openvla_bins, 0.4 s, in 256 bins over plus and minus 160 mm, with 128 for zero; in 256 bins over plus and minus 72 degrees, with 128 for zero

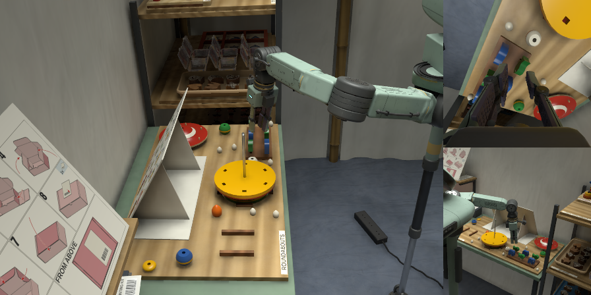R 119 -73 1582, -8 79 61, -88 23 -41, 30. Base. Camera 916, -6 -85 -53

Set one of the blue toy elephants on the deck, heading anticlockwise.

150 141 144 120 171 147 64 128 128 128
